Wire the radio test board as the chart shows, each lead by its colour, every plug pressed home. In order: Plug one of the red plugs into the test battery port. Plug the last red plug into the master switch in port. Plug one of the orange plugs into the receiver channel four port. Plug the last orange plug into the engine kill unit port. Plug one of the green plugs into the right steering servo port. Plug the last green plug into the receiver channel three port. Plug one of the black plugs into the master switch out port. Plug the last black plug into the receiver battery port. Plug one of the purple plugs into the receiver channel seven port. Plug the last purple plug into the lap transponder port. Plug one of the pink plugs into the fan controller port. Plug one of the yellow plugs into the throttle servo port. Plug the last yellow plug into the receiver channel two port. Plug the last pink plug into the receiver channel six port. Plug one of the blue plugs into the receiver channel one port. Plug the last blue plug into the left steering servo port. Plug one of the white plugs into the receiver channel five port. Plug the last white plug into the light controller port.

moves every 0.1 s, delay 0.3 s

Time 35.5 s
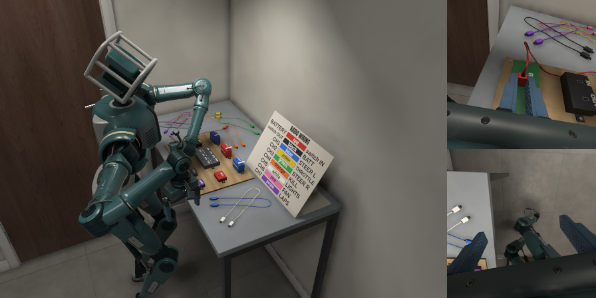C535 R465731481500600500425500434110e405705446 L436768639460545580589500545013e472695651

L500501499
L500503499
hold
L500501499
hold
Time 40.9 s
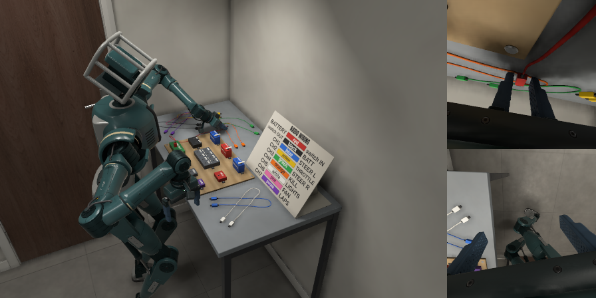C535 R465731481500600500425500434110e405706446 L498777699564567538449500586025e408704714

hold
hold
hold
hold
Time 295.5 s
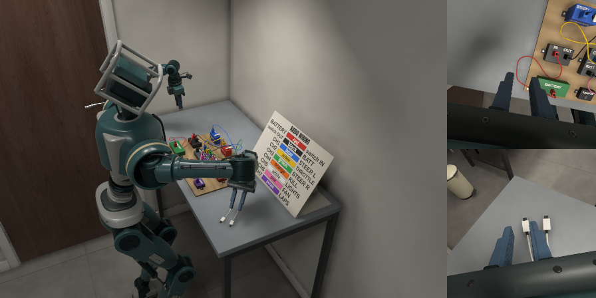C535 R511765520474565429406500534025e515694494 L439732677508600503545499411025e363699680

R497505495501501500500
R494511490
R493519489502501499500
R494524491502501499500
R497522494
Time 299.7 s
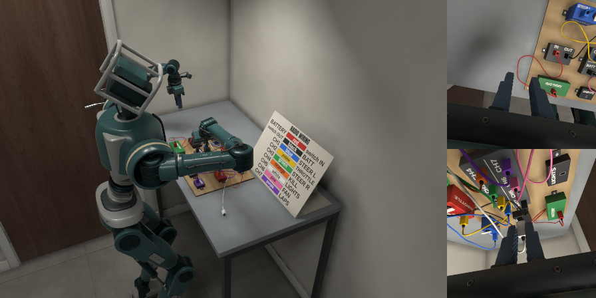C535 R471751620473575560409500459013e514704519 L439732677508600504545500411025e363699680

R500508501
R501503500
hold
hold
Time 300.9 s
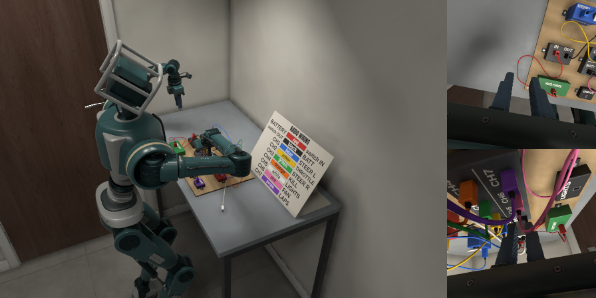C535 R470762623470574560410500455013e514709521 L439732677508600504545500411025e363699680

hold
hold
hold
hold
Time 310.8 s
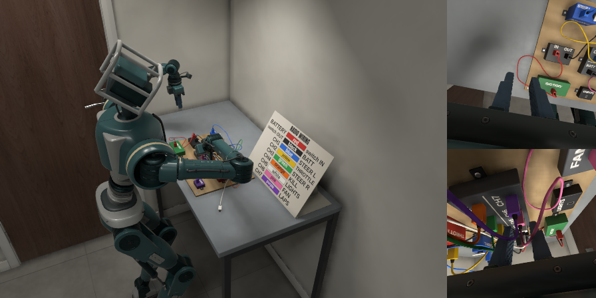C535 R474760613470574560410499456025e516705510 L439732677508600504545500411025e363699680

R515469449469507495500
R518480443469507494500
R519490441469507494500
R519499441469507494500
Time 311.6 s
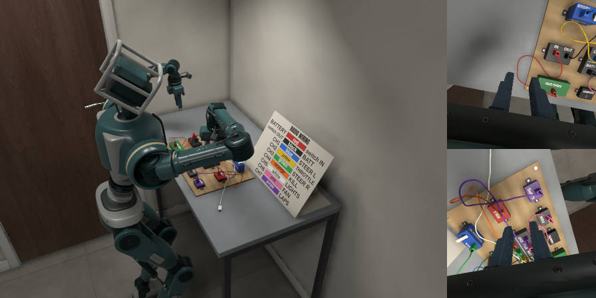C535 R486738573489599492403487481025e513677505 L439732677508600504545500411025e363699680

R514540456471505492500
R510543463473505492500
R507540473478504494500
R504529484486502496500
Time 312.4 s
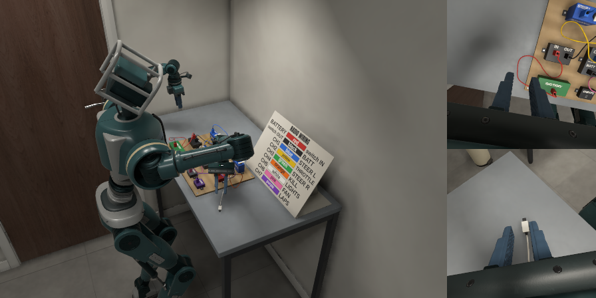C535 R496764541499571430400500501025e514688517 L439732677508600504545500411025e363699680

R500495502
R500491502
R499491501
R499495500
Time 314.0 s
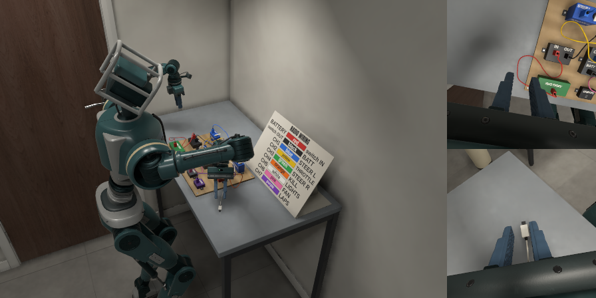C535 R495771537499571430400500502025e515690516 L439732677508600504545500411025e363699680

R500510500
R500506500
hold
hold
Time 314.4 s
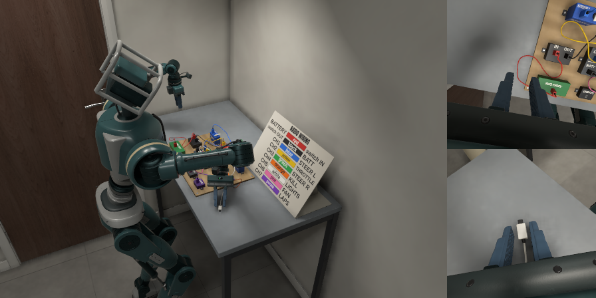C535 R495777536498572430400500502025e515695516 L439732677508600504545500411025e363699680

R500500500500500500475
hold
hold
hold
hold
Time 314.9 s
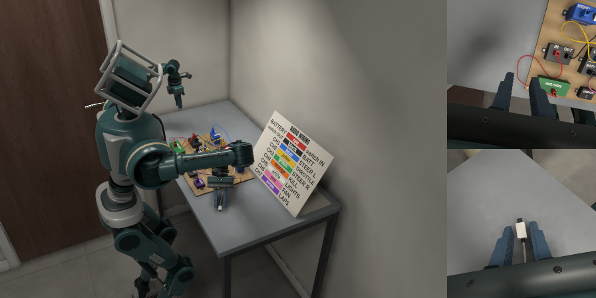C535 R495778536498572430400500502019e515695516 L439732677508600504545500411025e363699680

hold
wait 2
R500493502501500500500
R501484505502500500500
R502470512507499499500
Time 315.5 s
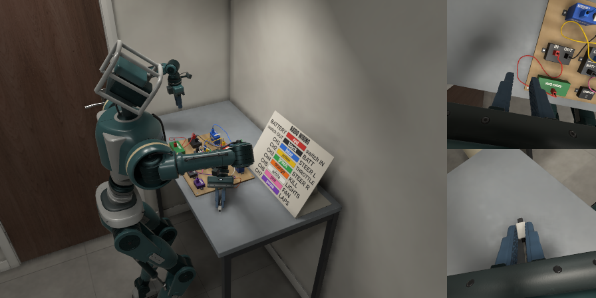C535 R495778536498572430400500502013e515695516 L439732677508600504545500411025e363699680

R504458520512497498500
R505451529518496498500
R504451535522496499500e493467482
R502454540523495500500
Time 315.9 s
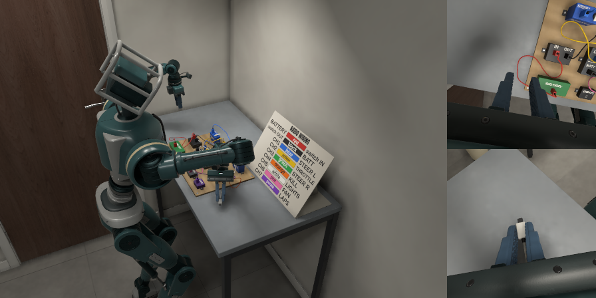C535 R496763543502581441400502499013e514687512 L439732677508600504545500411025e363699680

R499457544524494500500
R494460547524494501500
R488463548524494502500
R482467549525494503500
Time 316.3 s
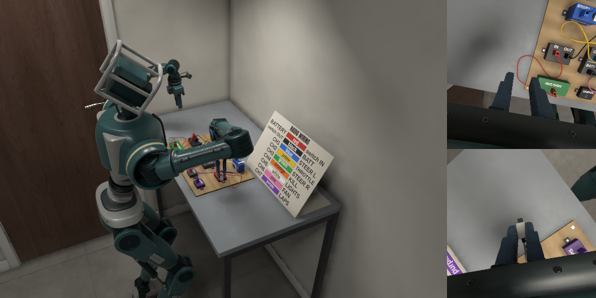C535 R496743561506596473400504492013e512675505 L439732677508600504545500411025e363699680

R475473549525493504500e498495503
R466485546524493505500e500500507
R459497543524492506500e503508508
R455514534524491507500e506518506
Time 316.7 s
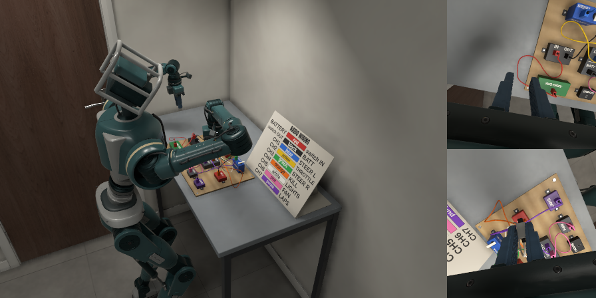C535 R489731578503600504401503485013e511671505 L439732677508600504545500411025e363699680

R453527527524491508500
R453535526524491509500
R455537528523490510500
R461540530521489510500
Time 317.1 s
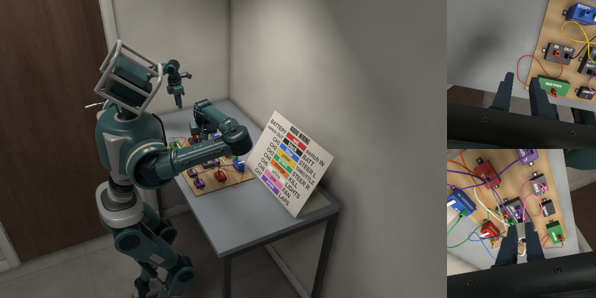C535 R471735594491592537404502473013e513677508 L439732677508600504545500411025e363699680

R468542531520489509500
R478543525514492506500
R486541517508496504500e497543510
R493530509
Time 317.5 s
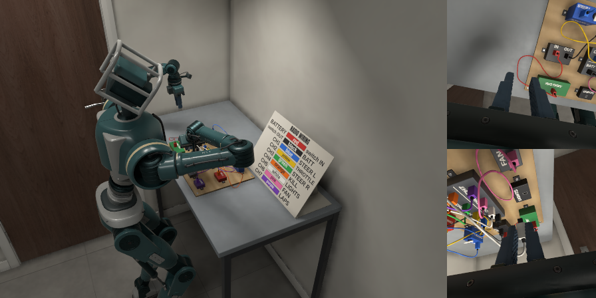C535 R454753608470572562409499458013e515698515 L439732677508600504545500411025e363699680

R497518503501499500500
R499509500
hold
hold
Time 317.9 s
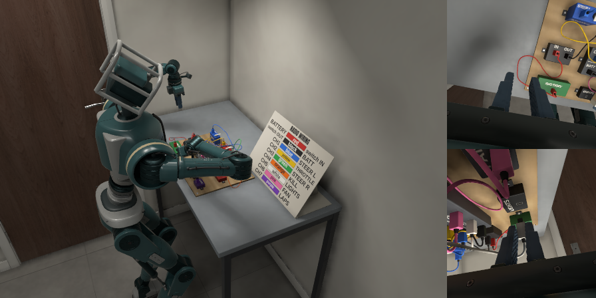C535 R451763612467569565411500455013e514711518 L439732677508600504545500411025e363699680

hold
R500502498
R499505496500501500500
R499508495
R500508497
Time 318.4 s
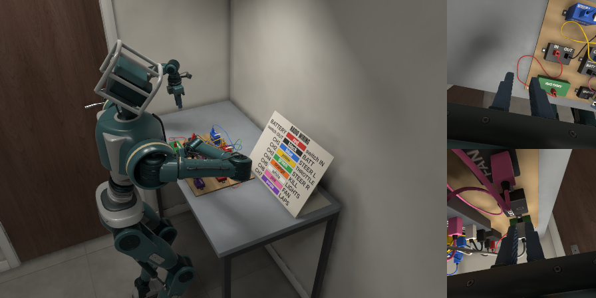C535 R451765611468569565411500455013e514711518 L439732677508600504545500411025e363699680

R500507499
R500507500
R499507500
R500508499
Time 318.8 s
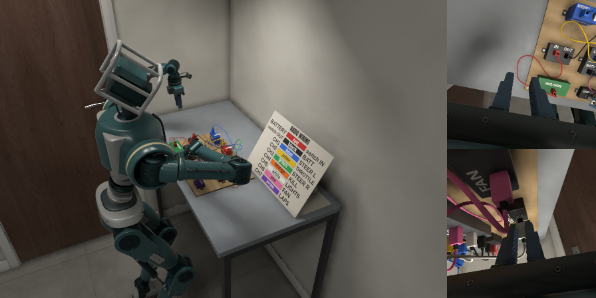C535 R451768610468569565410500456013e514715517 L439732677508600504545500411025e363699680

R500508500
R500509500
R500509500
R500508500
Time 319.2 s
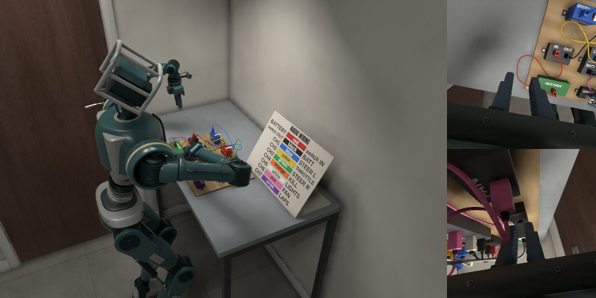C535 R451769610468568566410500456013e513717516 L439732676508600504545500411025e363699680

R500507500
R500509500
hold
R500510500
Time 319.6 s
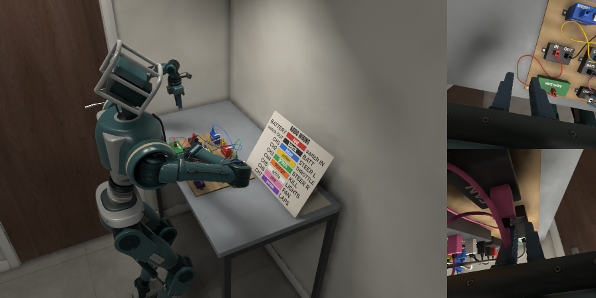C535 R451770610468568566410501456013e513717516 L439732676508600504545500411025e363699680

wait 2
R500501500498500500500
hold
R500501500498500500500
hold
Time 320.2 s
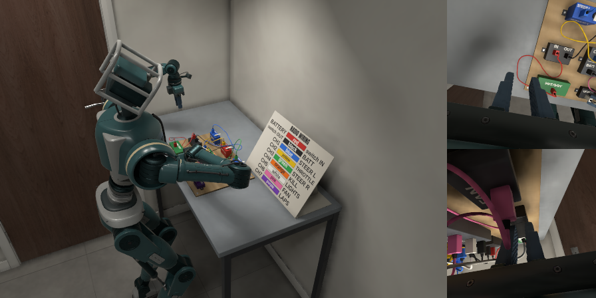C535 R451770610468568566410501456013e513718516 L439732676508600504545500411025e363699680

hold
hold
R500501500500500500512
L500500500
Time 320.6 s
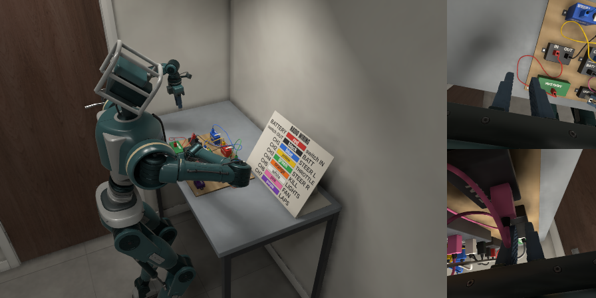C535 R451770610468569565410500456013e513717516 L439732677508600504545500411025e363699680

hold
hold
R502498497
R504495491
R508486484
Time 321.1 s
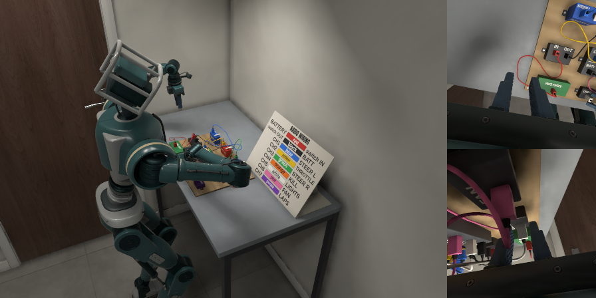C535 R451770610468569565410500456025e513717516 L439732677508600504545500411025e363699680

R512473476499500500500
R512460477498500499500e506456478
R507449488496500498500
R505443494494500497500
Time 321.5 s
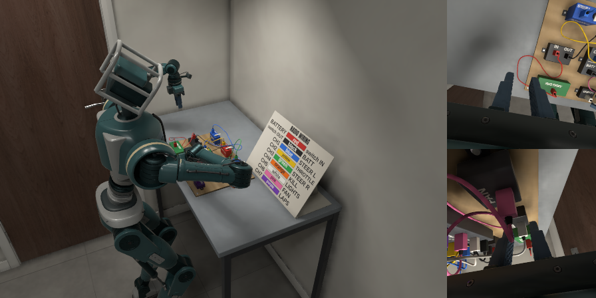C535 R453766605468569565410500456025e515711509 L439732677508600504545500411025e363699680

R507441492492500497500
R514448481492500496500
R522457470492500496500
R528469460491500496540
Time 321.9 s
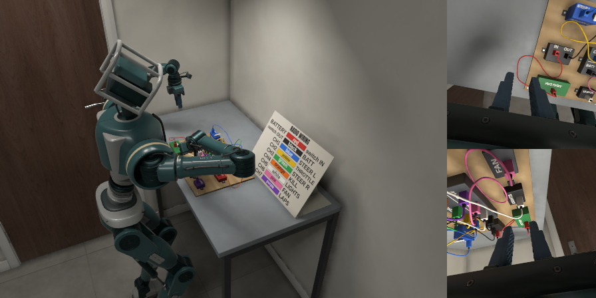C535 R457744600471574560410500456025e515689505 L439732677508600504545500411025e363699680

R532479455491500497540
R535488452492499497540e487501448
R536494450492499496540
R536497449491500496540
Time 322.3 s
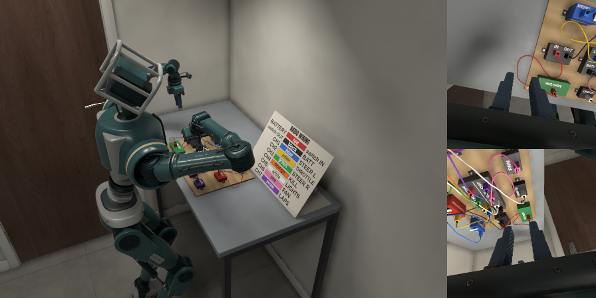C535 R468726583476583550410500456036e512681487 L439732677508600504545500411025e363699680

R536499449491500496540
R536500450491500496540
R536501449491500496539
R536502449491500496500
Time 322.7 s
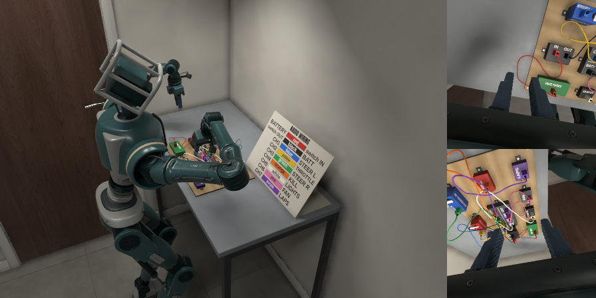C535 R481724564480589541410500456067e505684466 L439732677508600504545500411025e363699680

R537502450491500496500e479508473
R537504450491500495500e480508477
R537505449491500495500e482510481
R537507449490500496500e484510483
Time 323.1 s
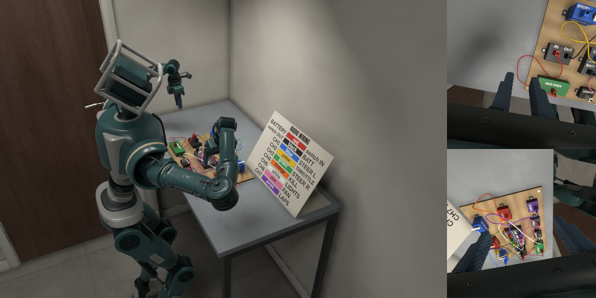C535 R499724540485595529410500456108e496689452 L439732677508600504545500411025e363699680

R537510449490500496500e484509484
R535512451491500495500
R533514454492501496500
R526513462493501497500
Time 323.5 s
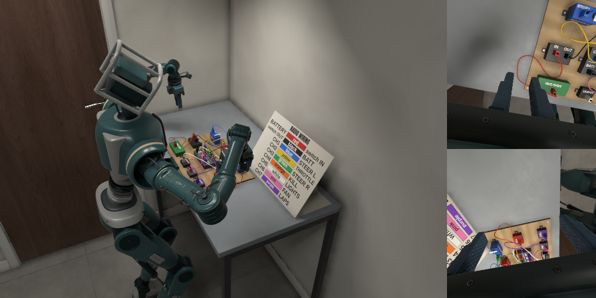C535 R512726522491598518410500455110e488693444 L439732677508600504545500411025e363699680

R519510474495500498500
R511506485
hold
hold
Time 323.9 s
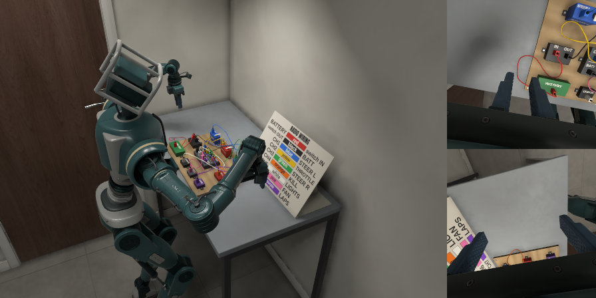C535 R524731505495600509410500456110e484696441 L439732677508600504545500411025e363699680

R500500500
hold
hold
hold
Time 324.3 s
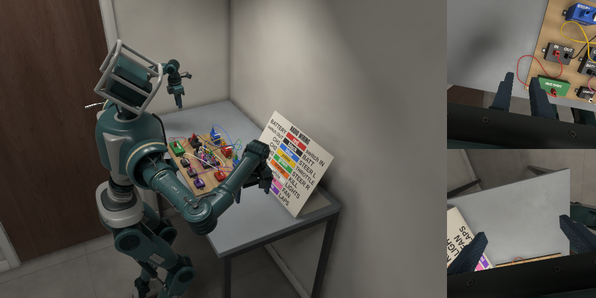C535 R526732502496600507410499456110e484696441 L439732677508600504545500411025e363699680

hold
hold
hold
hold
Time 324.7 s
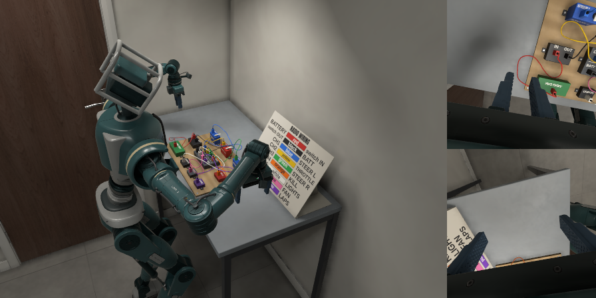C535 R526732502496600507410499456110e484696441 L439732677508600504545500411025e363699680

hold
hold
hold
hold
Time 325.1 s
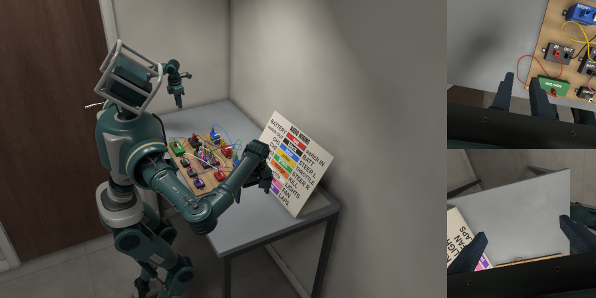C535 R526732502496600507410499456110e484696441 L439732677508600504545500411025e363699680

done
